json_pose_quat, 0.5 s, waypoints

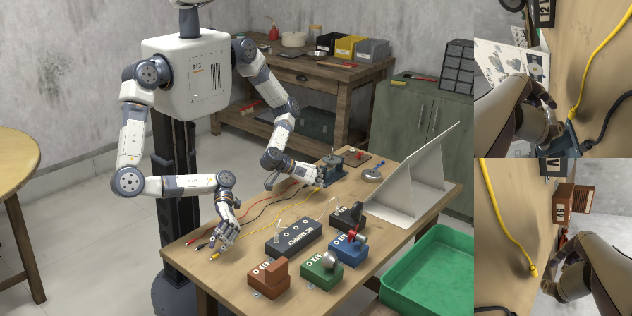R 428 -243 39, 6 -78 -62, 100 3 5, 12, tips 15 28 125, 15 65 125, 7 43 74, -10 40 66, -21 39 60. L 414 292 39, 0 79 -62, -100 -4 -5, 11, tips 15 -28 124, 15 -66 125, 6 -43 74, -10 -40 66, -21 -39 60. Base. Camera 1298 -981 937, -64 62 -46, 70 72 -2
{"right": {"position": [0.428, -0.243, 0.039], "rotation": [0.330, 0.634, 0.638, -0.287], "gripper": 0.012, "thumb": [0.015, 0.028, 0.125], "index": [0.015, 0.065, 0.125], "middle": [0.007, 0.043, 0.074], "ring": [-0.010, 0.040, 0.066], "little": [-0.021, 0.039, 0.060]}, "left": {"position": [0.414, 0.292, 0.039], "rotation": [0.319, -0.656, 0.615, 0.298], "gripper": 0.011, "thumb": [0.015, -0.028, 0.124], "index": [0.015, -0.066, 0.125], "middle": [0.006, -0.043, 0.074], "ring": [-0.010, -0.040, 0.066], "little": [-0.021, -0.039, 0.060]}, "base": [0.000, 0.000, 0.000]}

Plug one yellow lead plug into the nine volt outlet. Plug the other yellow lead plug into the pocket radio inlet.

{"right": {"position": [0.428, -0.243, 0.011], "rotation": [0.332, 0.630, 0.641, -0.286], "index": [0.015, 0.066, 0.125], "middle": [0.007, 0.044, 0.074], "ring": [-0.010, 0.041, 0.065]}, "left": {"position": [0.412, 0.292, 0.010], "rotation": [0.322, -0.652, 0.620, 0.296], "index": [0.015, -0.065, 0.125]}}
